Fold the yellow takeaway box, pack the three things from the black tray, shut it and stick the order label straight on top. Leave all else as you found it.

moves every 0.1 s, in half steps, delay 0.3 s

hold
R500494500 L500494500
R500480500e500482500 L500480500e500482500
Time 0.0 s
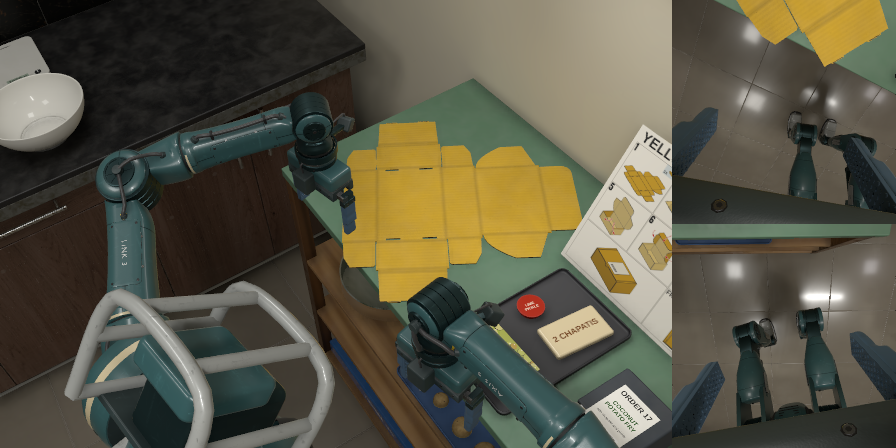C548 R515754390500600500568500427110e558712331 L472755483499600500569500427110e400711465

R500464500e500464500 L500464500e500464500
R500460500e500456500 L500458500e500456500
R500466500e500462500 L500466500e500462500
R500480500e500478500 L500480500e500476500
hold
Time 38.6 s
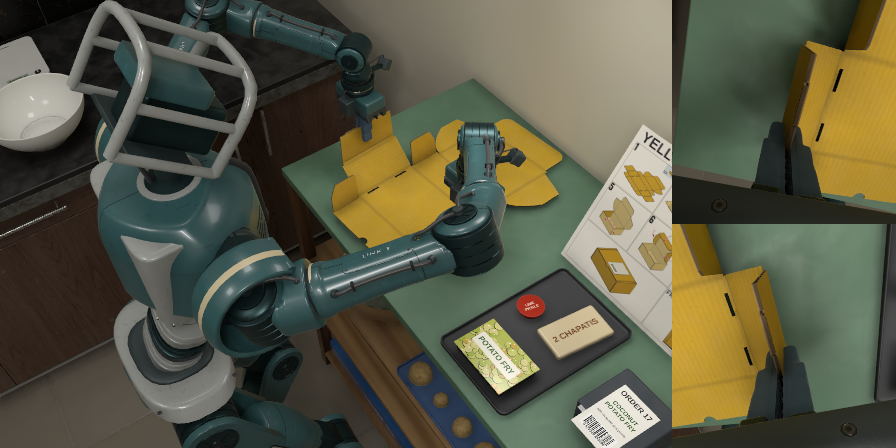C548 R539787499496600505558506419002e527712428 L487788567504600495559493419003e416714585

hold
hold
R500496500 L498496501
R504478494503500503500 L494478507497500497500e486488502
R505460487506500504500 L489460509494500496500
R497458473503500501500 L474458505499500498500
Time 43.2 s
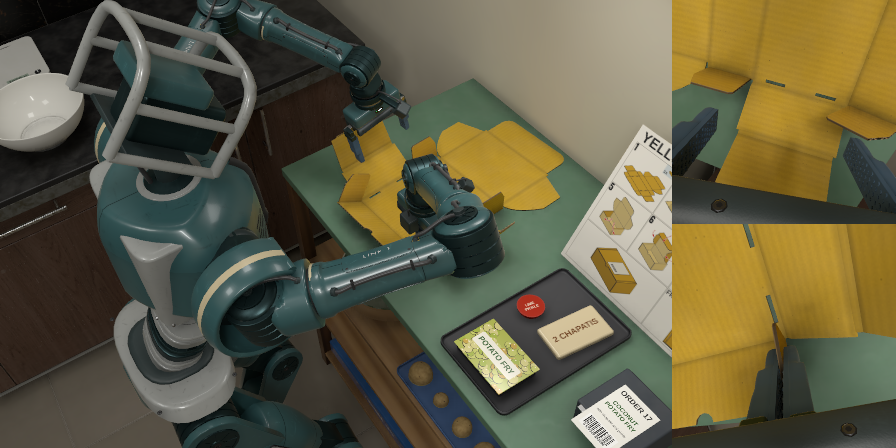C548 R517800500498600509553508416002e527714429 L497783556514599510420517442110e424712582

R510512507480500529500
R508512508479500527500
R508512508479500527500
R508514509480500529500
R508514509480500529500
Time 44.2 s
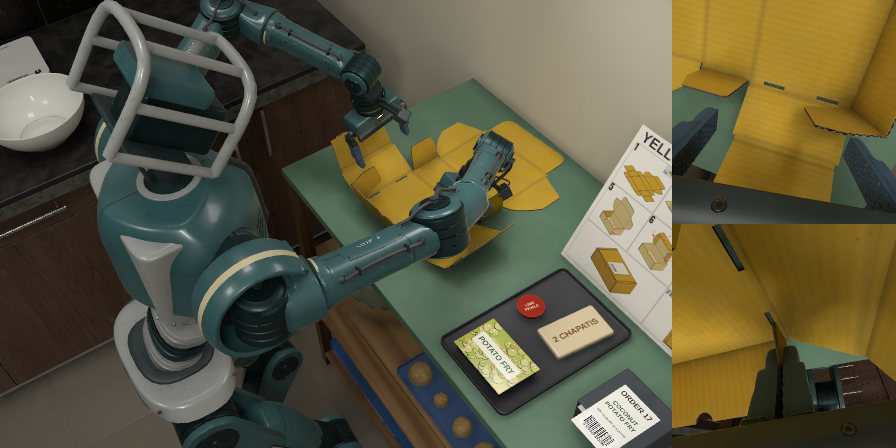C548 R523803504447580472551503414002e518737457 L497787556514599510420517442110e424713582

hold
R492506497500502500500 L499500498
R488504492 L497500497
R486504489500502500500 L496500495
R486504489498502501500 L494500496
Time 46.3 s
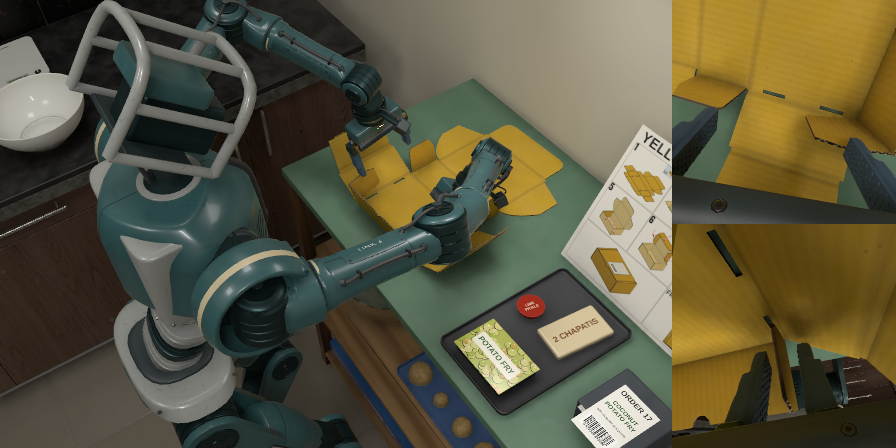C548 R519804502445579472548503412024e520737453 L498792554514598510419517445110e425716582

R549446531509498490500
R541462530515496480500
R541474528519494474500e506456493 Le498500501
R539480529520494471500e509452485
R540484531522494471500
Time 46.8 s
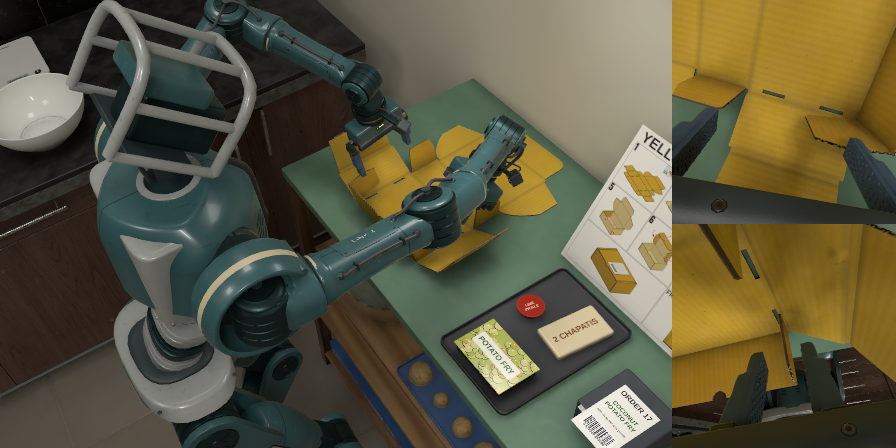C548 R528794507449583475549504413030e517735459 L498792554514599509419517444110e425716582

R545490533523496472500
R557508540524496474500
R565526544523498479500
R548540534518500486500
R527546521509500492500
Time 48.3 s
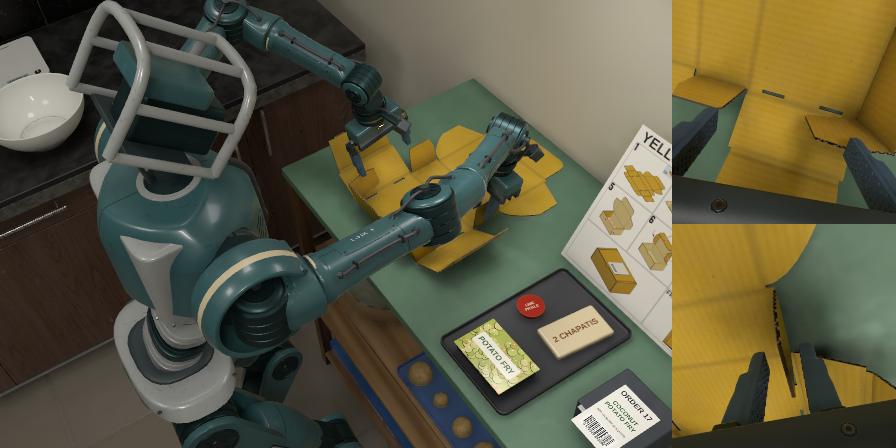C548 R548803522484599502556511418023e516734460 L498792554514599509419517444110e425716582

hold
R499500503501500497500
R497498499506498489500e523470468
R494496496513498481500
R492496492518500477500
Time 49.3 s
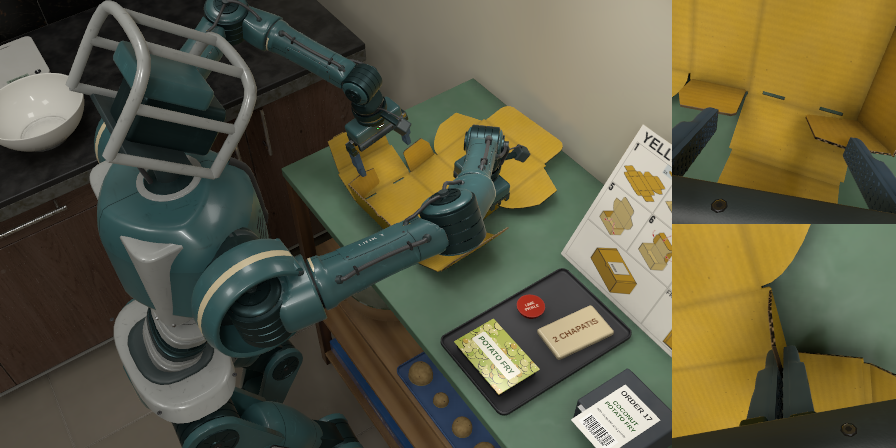C548 R546801520504599515558510419002e524723446 L498792554514599509419517445109e425716582

R492500491518500472500e508490468
R490500493519498470500e509506472
R490502493519498470500e512518467
R490502493520498471500e512532468
R490502493520498471500e511538471
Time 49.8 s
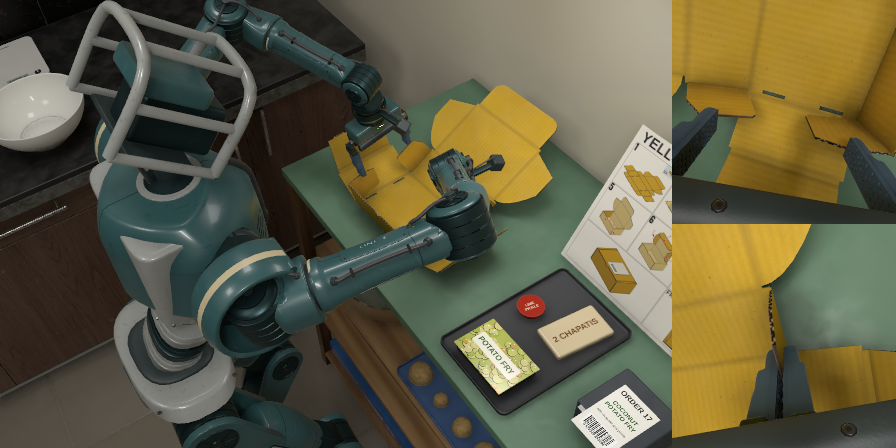C548 R542801518529590532560509421002e526715437 L498792554514599509419517444110e425716582

R489502496520498471500e509538476
R493502499515498478500e506528484
R496500502
hold
R499500503502498499500
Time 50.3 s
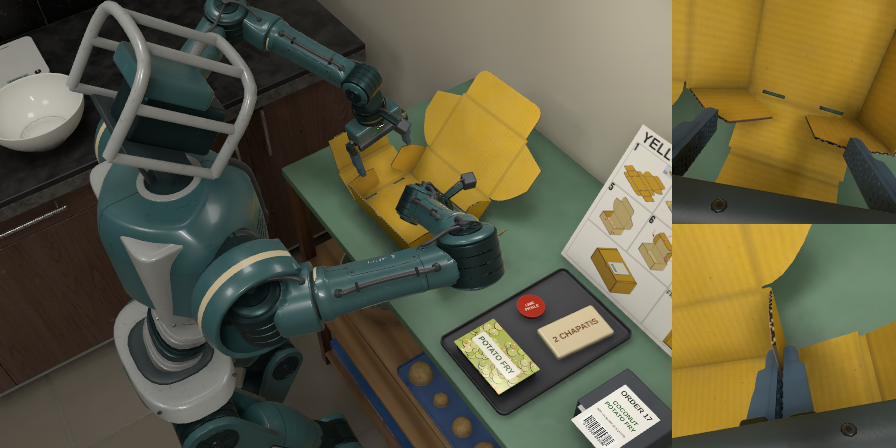C548 R540802516551573546562507422002e528723429 L498792554514599509419517445110e425716582

hold
hold
L498512501497500503500
L498516501494500511500
L498518501491500515500
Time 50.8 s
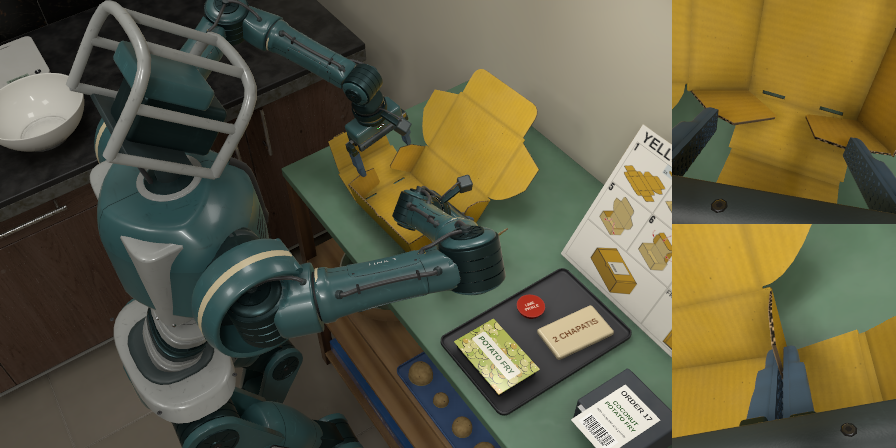C548 R539802516552571548563506422002e529724429 L498792554514599509419517444110e425716582

R498500501500498500522 L498518501490500513500
L498514501494500507500
hold
R503500501
hold
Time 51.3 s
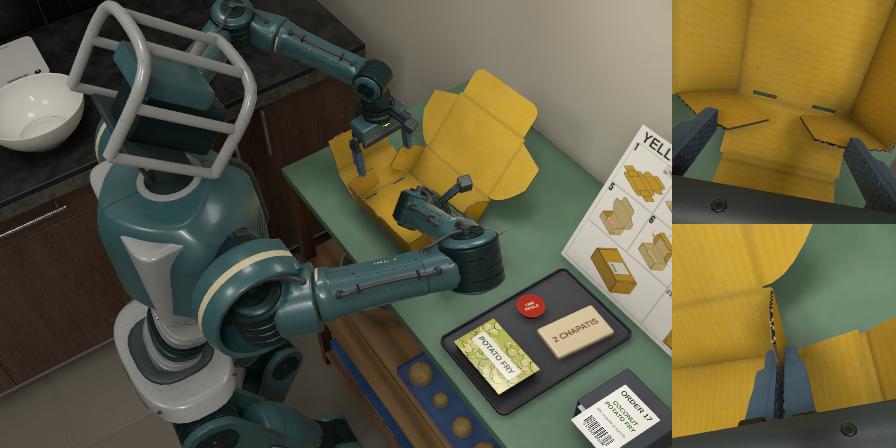C548 R539802516551571548563507423008e529724429 L498793554504600502418505444110e428718581

hold
R499496498
R489472485496500506500
R481444471490502513500e497440473
R485432470485502520500e491424474
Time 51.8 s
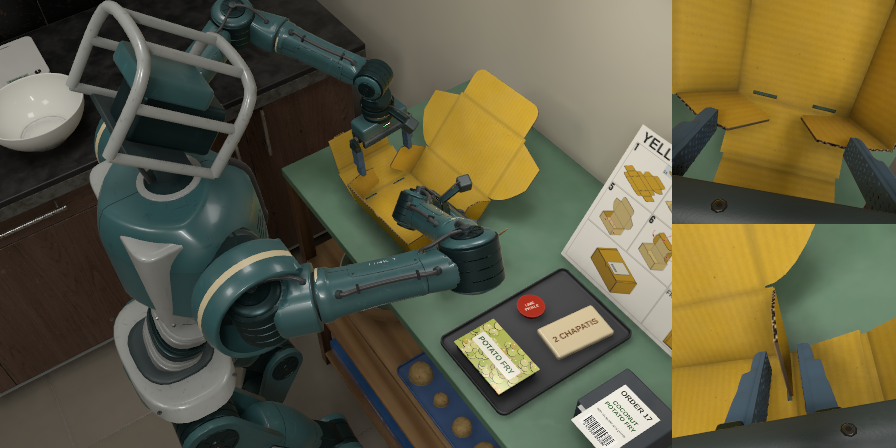C548 R539801516551571548563506423024e529724428 L498793554504600502417505444110e428718581

R492434473482502528496e487428475 L496512500499500503491
R500440470481500532500 L495514498
R507448462482498534500 L494514496500500500483
R517466444487496536500 L494514496
R526480430492496536500 L494514496499500503491
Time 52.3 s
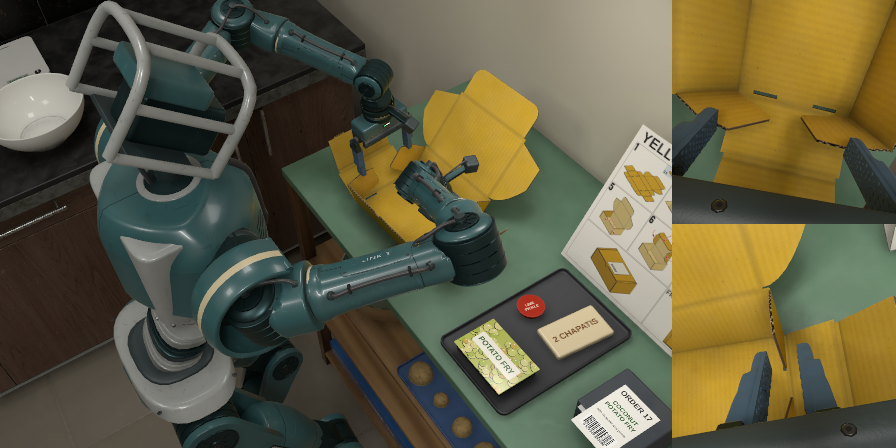C548 R536786509539583540561509421020e527711423 L498793554504600502417505444105e428718581

R532486423493496538500 L493514494
R532492423493494538500 L496514495499500503492
R533508426496494537500 L493516494497500503500
R534528433500496535500e499538457 L494514496497500503492
R533550442503498536500e501544473 L494516496
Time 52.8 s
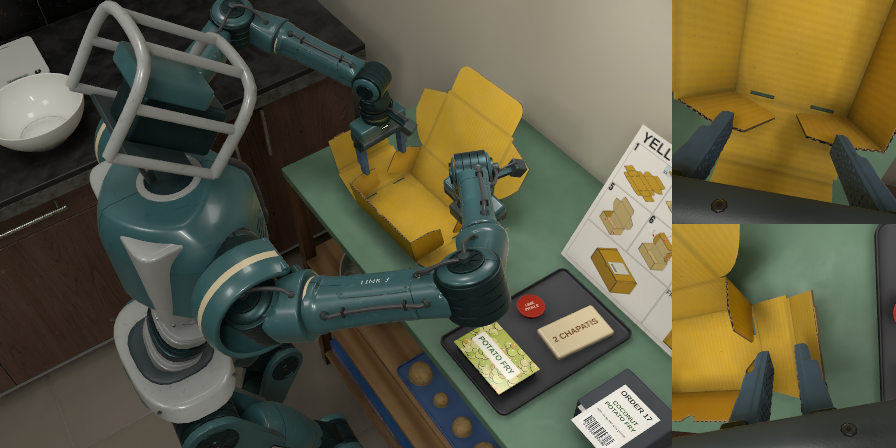C548 R542779492508594532559522422020e526709405 L497794554504600503417505444081e428718581

R530564454508498534500e504552485 L496514495497500503492
R520570471517498528500e503556488 L495516493
R508568488524498524500 L496514495498500505493
R499570503528500523500 L494516496496500506500
R494568511529500520500 L494516496496500506493
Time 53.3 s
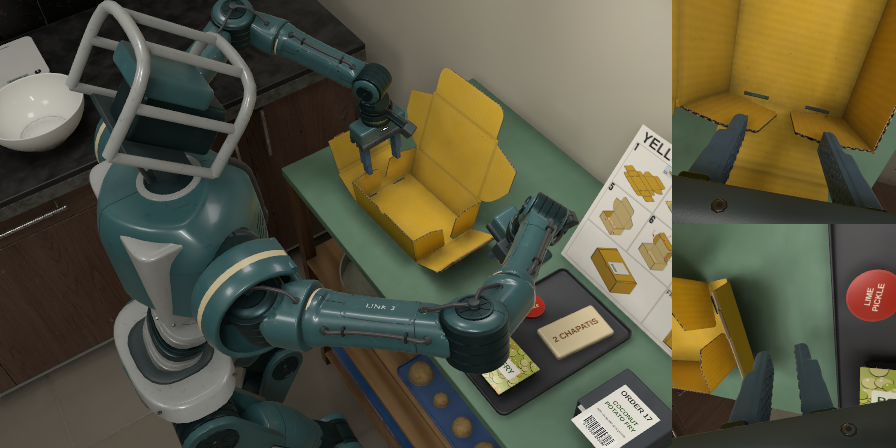C548 R550790476477590536552543426020e526720395 L496795553503600502417503444062e428719581

R494544511518500512500 L494518496494500507500e509504496
R498516505 L496516495493500510494
L495518498493500510500
L497516497492500512494
L497518497491500515500
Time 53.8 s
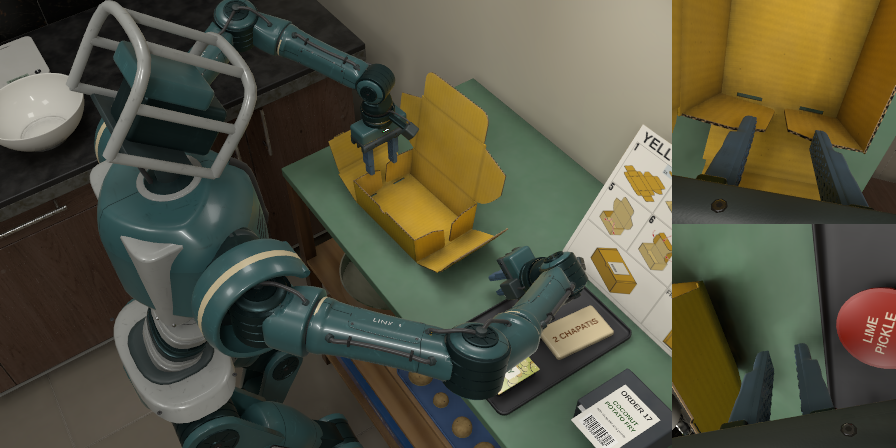C548 R549804477463576553543565437020e526736394 L496796552499600499417498444044e429719580

L497518497490500513500
hold
L498516501497500503500
hold
hold
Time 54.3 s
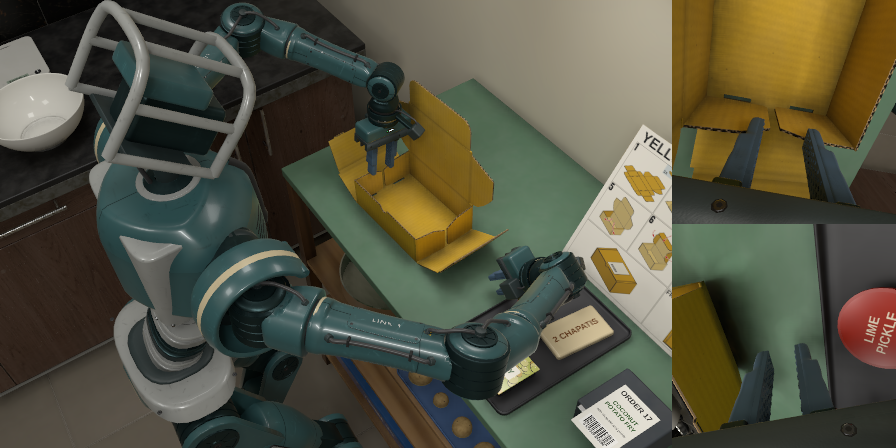C548 R549804477463577553544564437020e526735394 L495797551489599492418486444035e433722579

hold
hold
R502502504
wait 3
R487492521503500503530
R474480540507500506540
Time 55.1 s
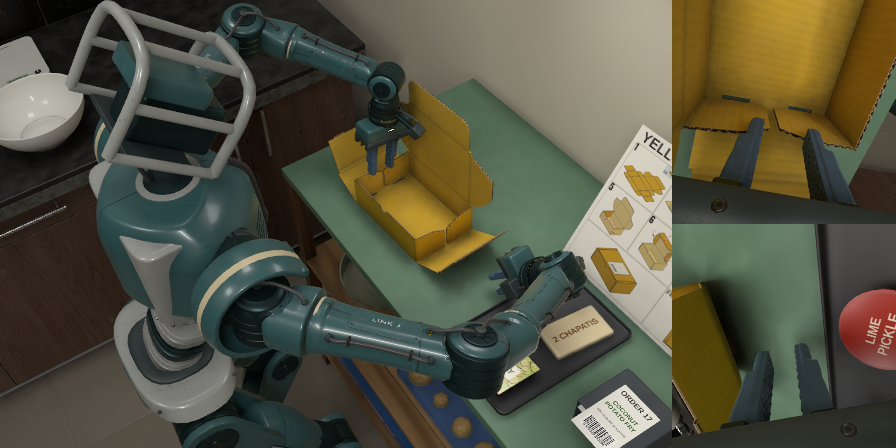C548 R549804477463577553544564437020e527736394 L495797551488599491418485444035e433722578

R470474546506500504540
R471472543503500503533e506486515
R472472545 Le504504498
R470474546
R468478547
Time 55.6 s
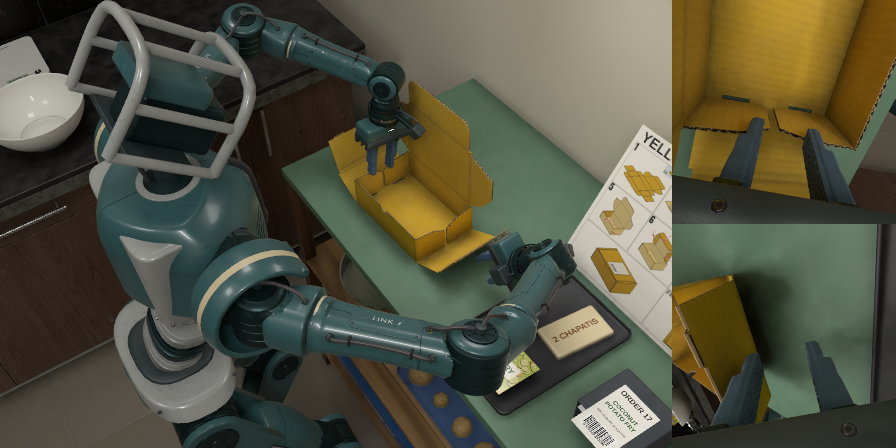C548 R544800485462574556542568439042e527735395 L495797551488599491418485444035e433722578

R468484547
R469488549497500499500
R467494549
R469500549494500496500
R469504549490500493491
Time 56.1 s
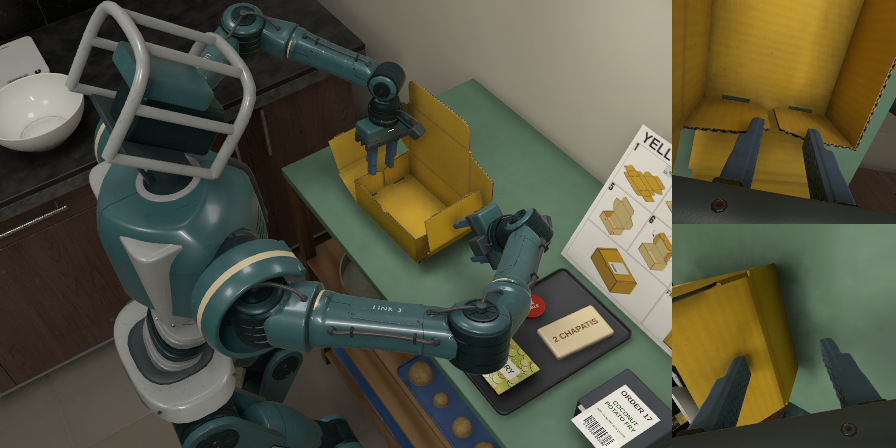C548 R536794497461573556542568440062e528731401 L495797551488599491418485444035e433722578

R468510547487500490500
R471514543484498488500
R479518531479498483500e498460564
R489518520479500477495
R498520510482502469500
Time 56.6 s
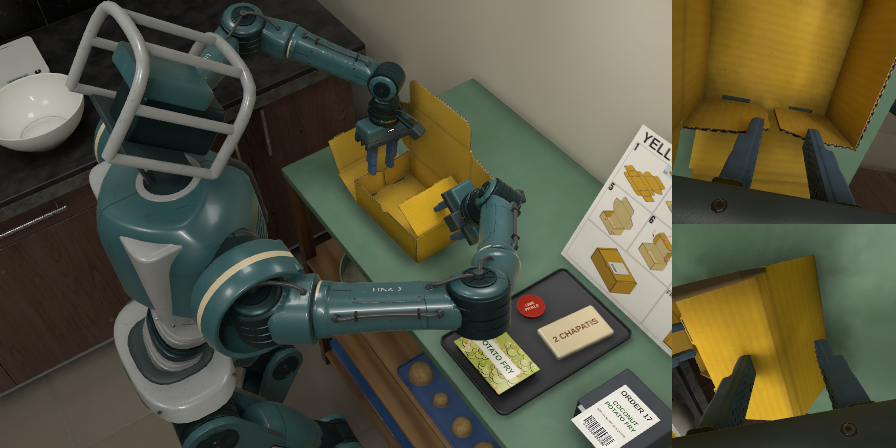C548 R527794509466580550545560434052e530727412 L495797551488599491418485444035e433722578

R502522505485502465495
R507524506487504464500e486458543
R508526508490504463500e489478540
R508528508492504462500e493496534
R509528505495506463493e496510530
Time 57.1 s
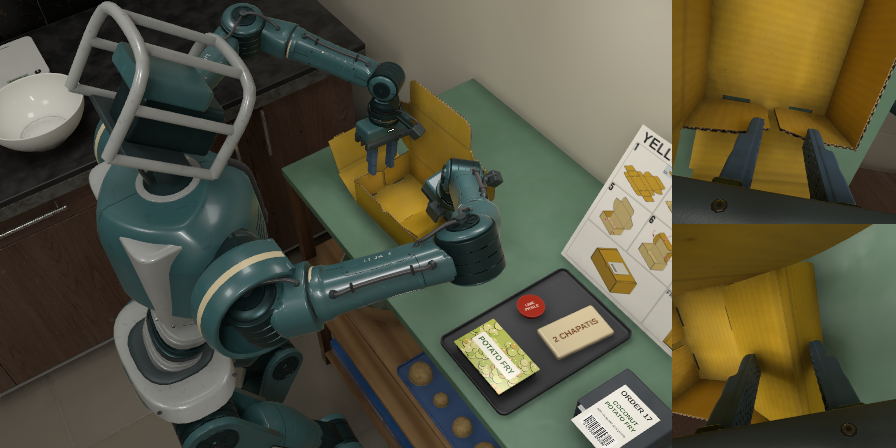C548 R525797513490593536556535425043e528715426 L495797551488599492418486444035e433722578

R511526504497508462496e499522527 L498516501
R508528508499508463500e498524529
R511526506501510462500e493518538
R511522506503508466485e495526533
R513514499505504481500e502522505
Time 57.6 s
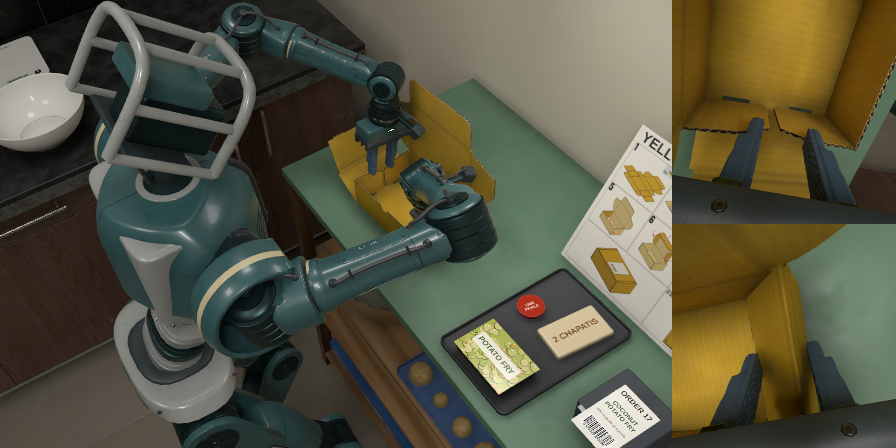C548 R527803514525592530560509420039e526713435 L495797551488599491418486444035e433721578

R511506491505498496474e509514481
R509504490505496502500e508504474
R509504492504498505490
R508506492499500503491
R507506495493502499500
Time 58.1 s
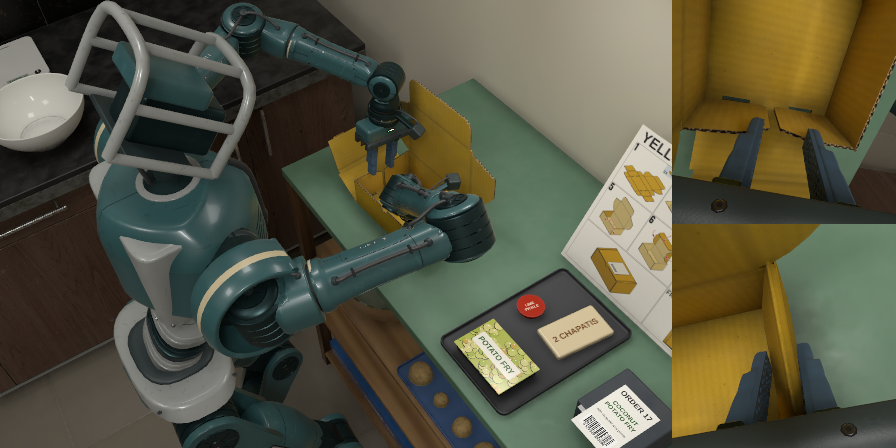C548 R530806513543585531557501418020e526718438 L495797551488599491418486444035e433721578

R505514496
R505524496e504524498
R505532498498502501494e507538495
R504536498e505538498
R502540499
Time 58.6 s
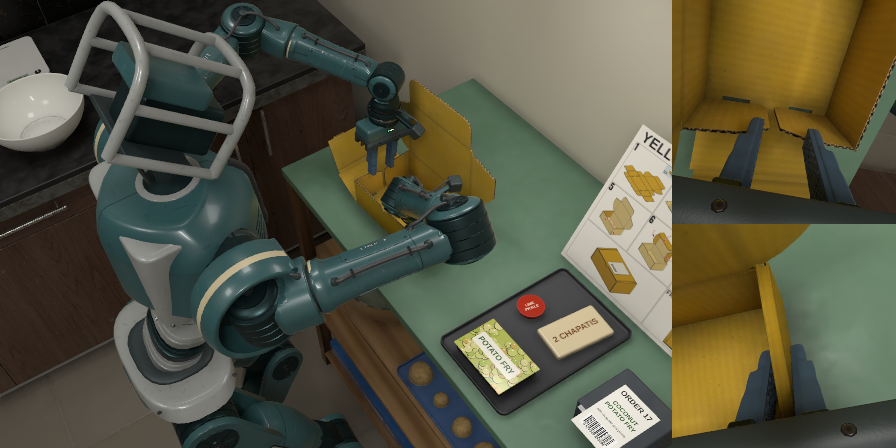C548 R530807512544584531557500418013e526718437 L495797551489599492418486444035e433722578

R502544499
R502544499
hold
hold
hold
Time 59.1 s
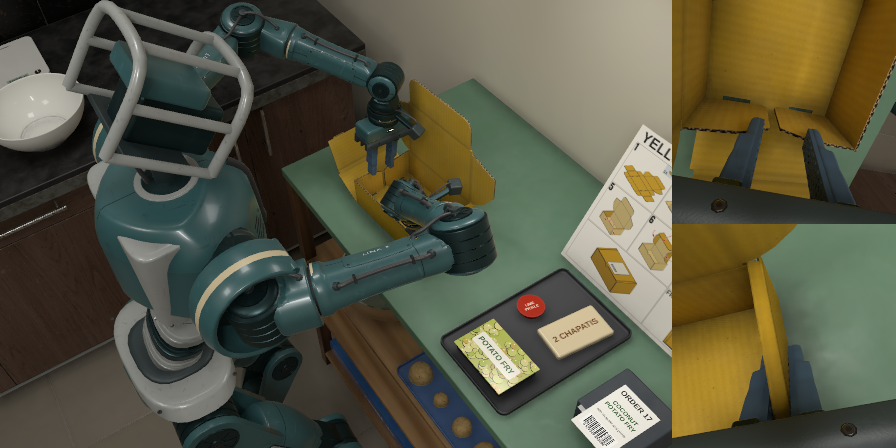C548 R531808512544584530556500417009e527722436 L495797551489599492418486444035e433721578

R503524501 L498490501
R503514501 L496466502499498503484
R503510501 L498450505503490497500
L498450510506482493500
L497456519509474492500
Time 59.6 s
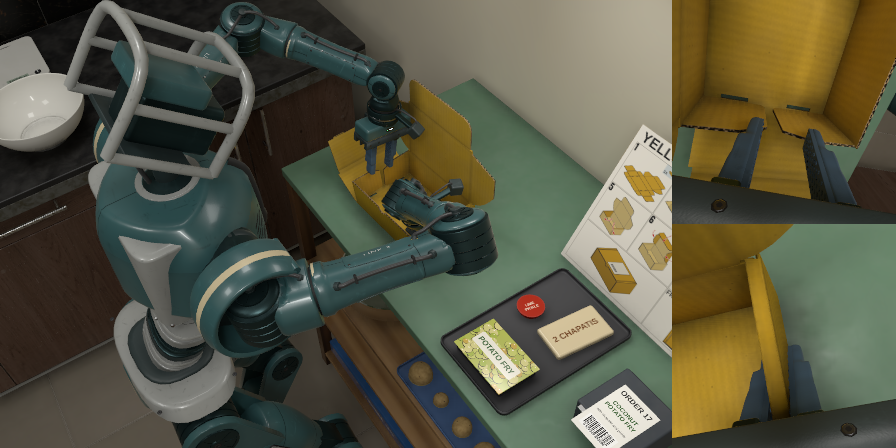C548 R530809511543585529556500417009e527722436 L495795551488599491418485444036e433721578

L497462523509468492500
L493468525509466490500
L491472528504464489500e464478512
L484484533498464495500
L476494539492464497500
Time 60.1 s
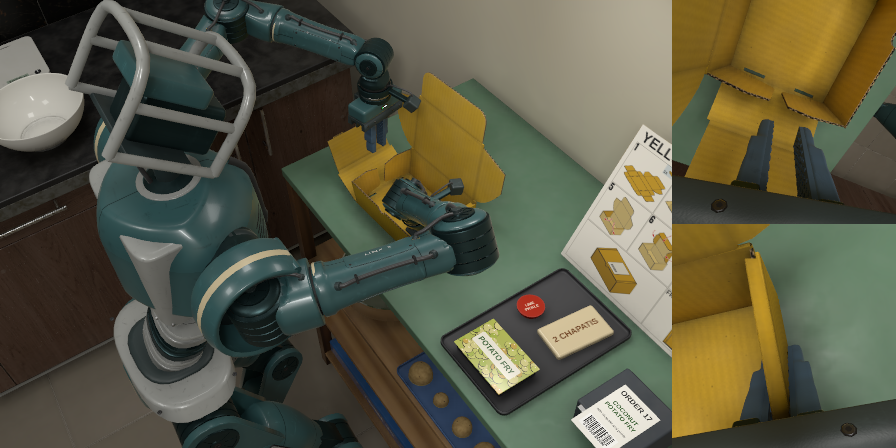C548 R530809512543585530557500418009e527722436 L494783555496600497432495427019e427714581

L473498543490464498500
L473498543489464496500
L475500542488466497500
L473500543488466497500
L473500543488464497500e450506511
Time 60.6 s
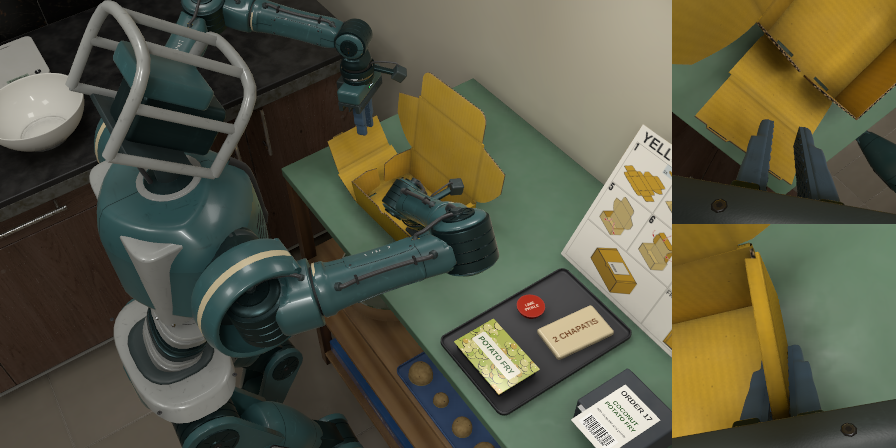C548 R530809512543585529557500418009e527722436 L488779565503600493460495409019e415712585

L473500543488464499500
L477504538487464499500
L480510533487464499500
L483518527486466502500
L487524521484466503500
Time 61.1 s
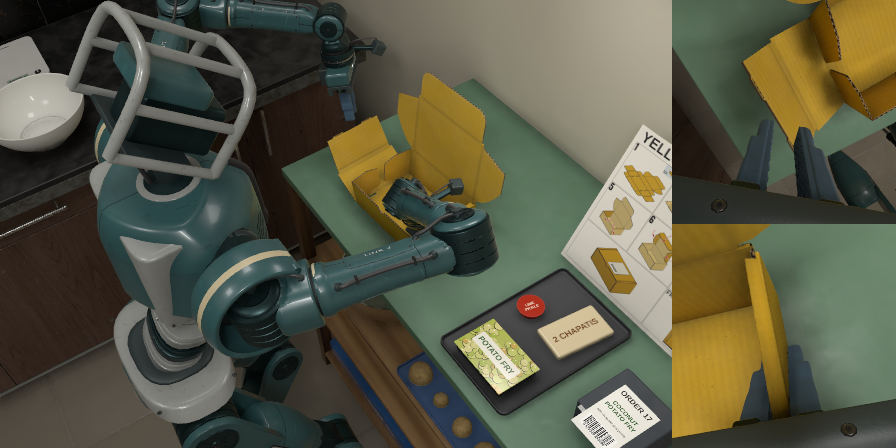C548 R530809512543585529557500418009e527723436 L480779576510598484491485402019e401715589

L490528517484466503500
L490526517484466503500
L488526518484466503500
L490526517484466503500e483508501
L490528517483468501500
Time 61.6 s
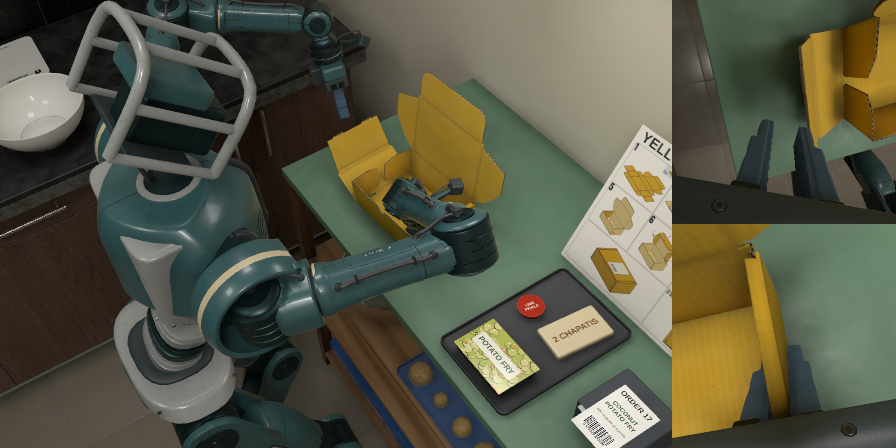C548 R530809512543586529557500418009e527722436 L476784582516595474523471407019e394720590

L492530517482472499500
L494544511477480493500
L500556504472490486500
L505568496470496482500
L511566486471500480530
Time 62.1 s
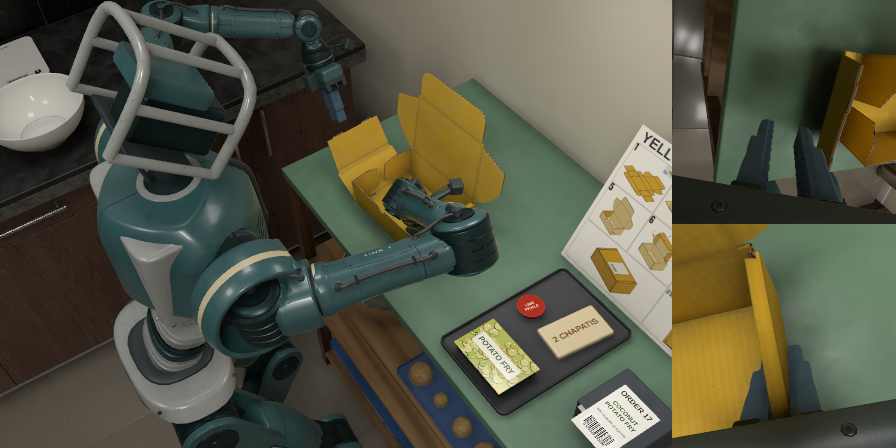C548 R530809512543586529557500418009e527723436 L473792586524590464548457424019e389723591

L520534471478500485500
L529496461487500490538
L533474455493500494500e509490500
L531470456
L529470457
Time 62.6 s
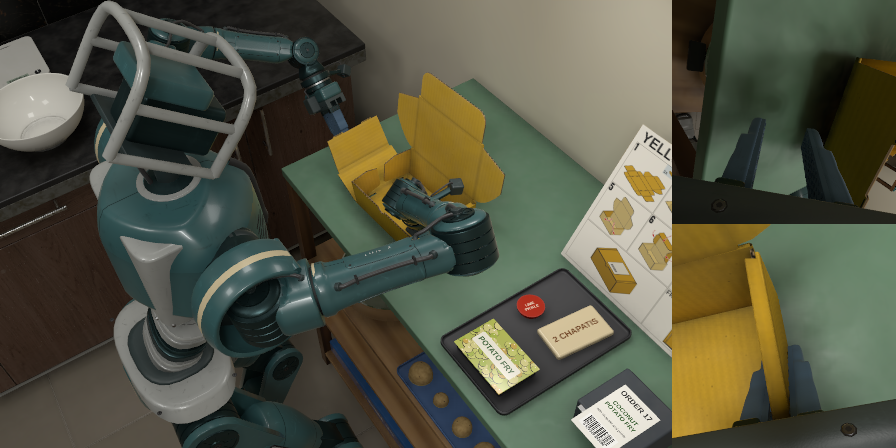C548 R530809512543586529557500418009e527722435 L476804582537575445542434438037e389734591

L531476456
L532480453
L534482452
L534486452
Re501510502 L534492452501500502500e536486497
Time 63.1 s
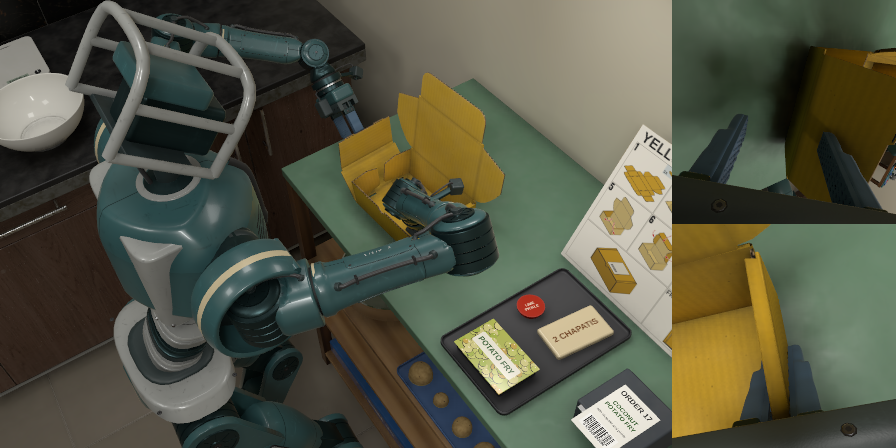C548 R530809512543586529557500418009e527722436 L484797570539573444541432439062e393732591

L534500452506500504500
L534504452510502507491
L532510453513502510500
L529512457516500511500
L521516469523498512500e550462485
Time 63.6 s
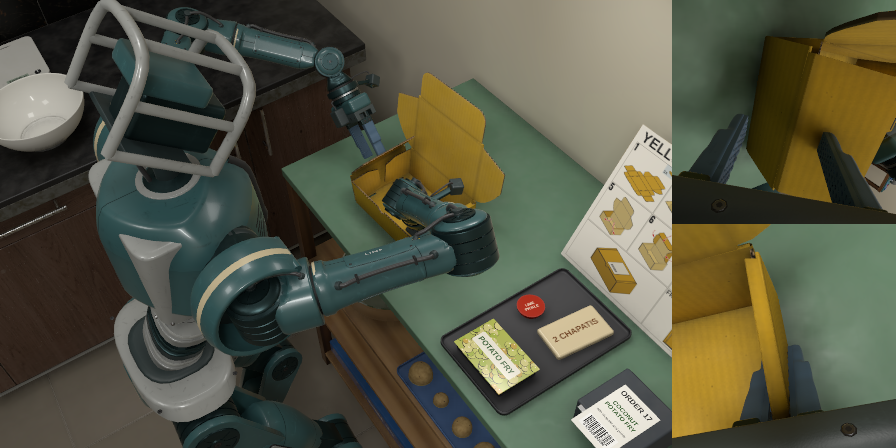C548 R530809512543586529557500418009e527723436 L493794557537576446543435437062e401729590

Re498502505 L514518483531500511495e553454481
L509518496537498505500e541448480
L506520499538498501494e536462482
L507524501539496498500e532480484
L509526500538496497500e531496486
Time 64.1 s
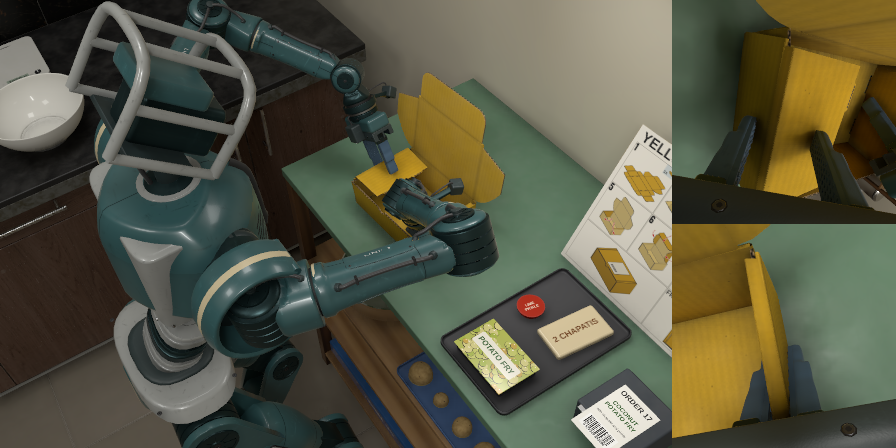C548 R530809512543586529557500418009e527723436 L499797549530588464548454426048e414721587

L510528502536494493500e528508490
L510536507535492491492e529516492
L510546509537492490500e541518484
L512556512538490492500
L514566516539488494500e558538477
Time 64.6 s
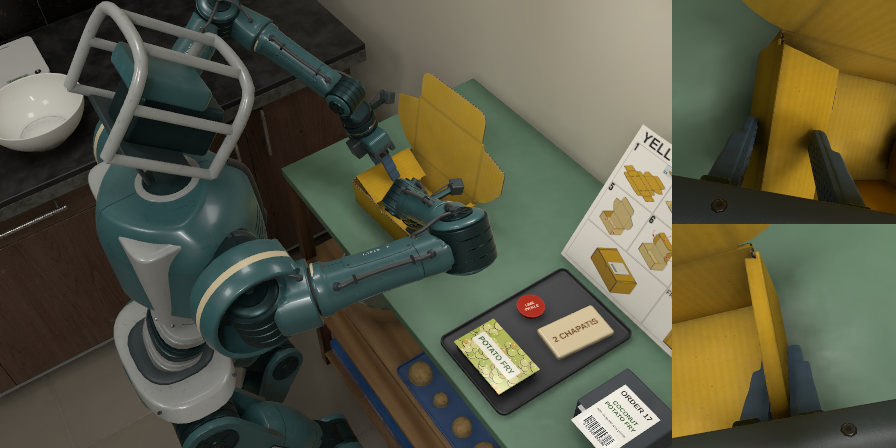C548 R531809511543586529556500417009e527722436 L499799550535594498550479416044e421714583

R506508504498500501500 L508506503499500503500e500500500
Le487496506
R505506502502498499500
R500506500 L500508496
hold
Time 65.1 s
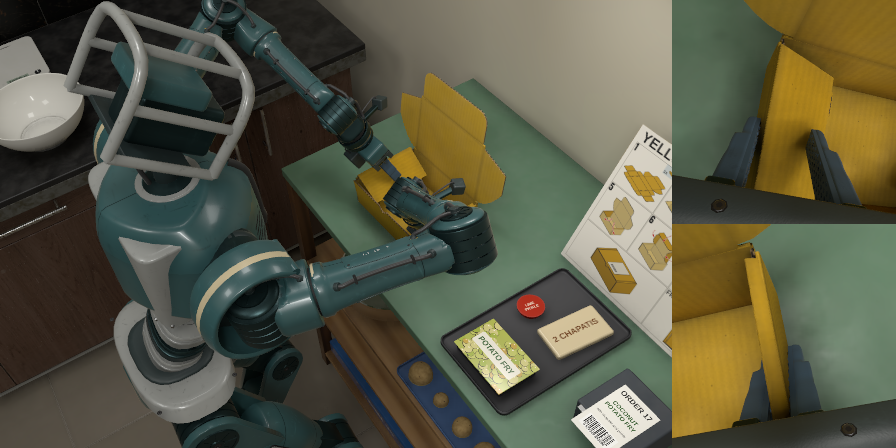C548 R531809512542586528555500417009e527722436 L501798551542590513552488416040e424714582

L499506498498502501510
L499498498492504508500
L496486502486508513500
L491472510483506516500
L486464517485502520500
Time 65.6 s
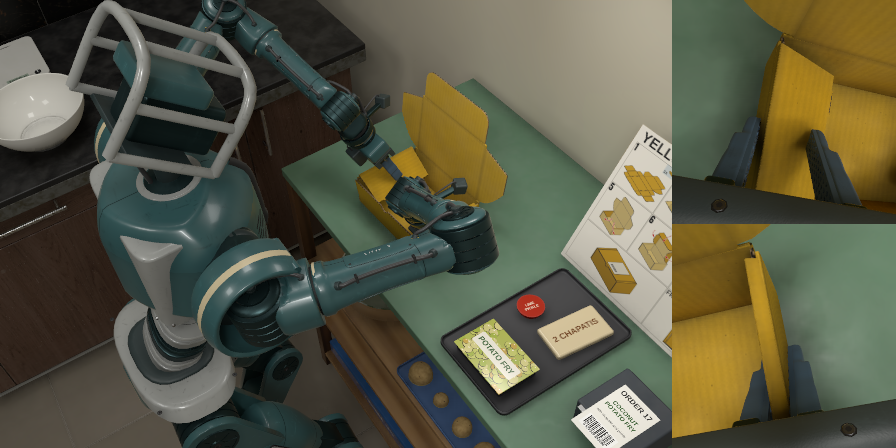C548 R532809512542586528555500417009e527722436 L501798550541591512551488415046e424714582

L482460523488500523500e485478500
L479460527488502523500
L476456526491508524500
L476452526494514522516
L480456520500522520500
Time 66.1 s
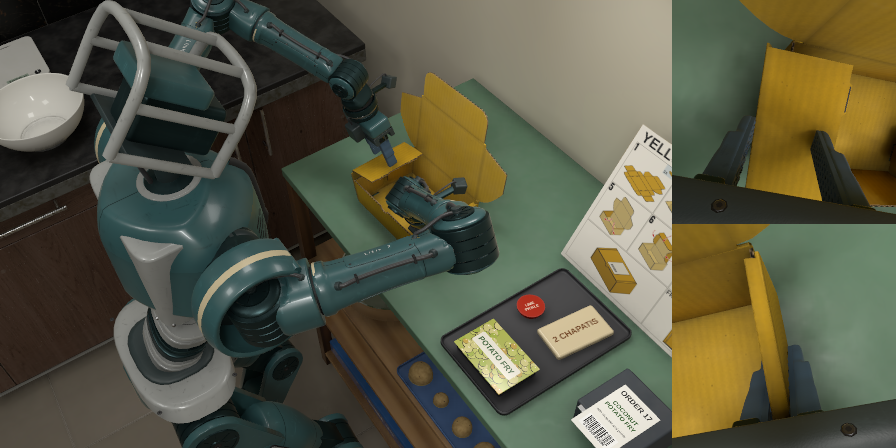C548 R531809512542586528556500417009e527722436 L497790554524597498551485416050e420710583

L484466514503528516500
L493480505505534511500
L502492499506536504500
L504500494505536502500e513496494
L504502494505536502500
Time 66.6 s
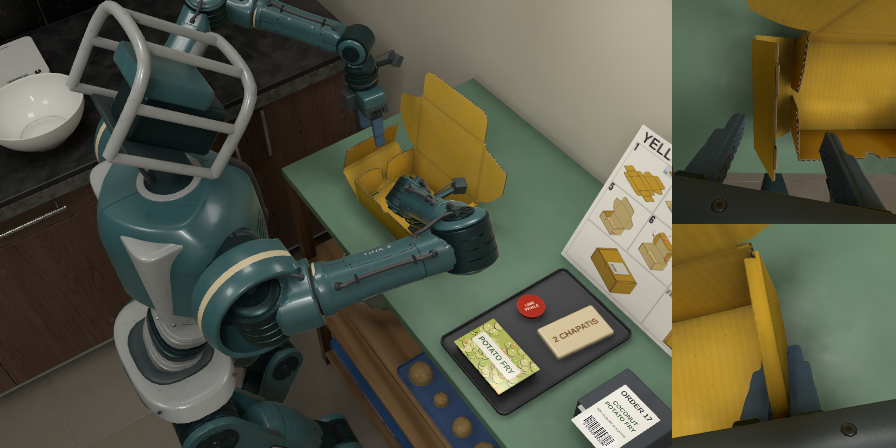C548 R531809512542586528556500417009e527722436 L492779559506600493537491407066e418707583

L504502494505536502500
L504502494505536502500
L504500494505536502500
L502500495503536501514
L504502494503536501500e508496494
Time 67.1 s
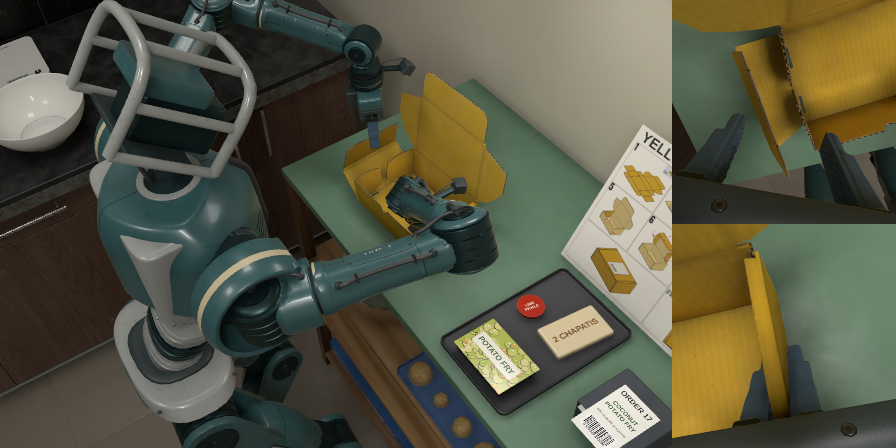C548 R531809512542586528556500417009e527722436 L493778558502600497504496400066e421707581

L504502494503536501500
L506504493503538501500
L507510495503538501500
L507514495502536499500
L507514495500536500500
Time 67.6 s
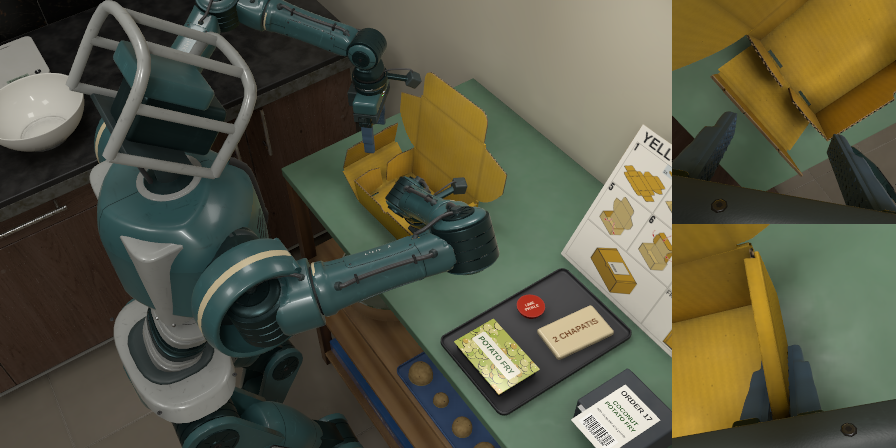C548 R531809512542586529556500417009e527722436 L494778556500600499470499405080e424707580

L507514495500536500500
L508512494500536500500
L508518494500536500500e509504496
L507524497502536499500
L507534501501538497500
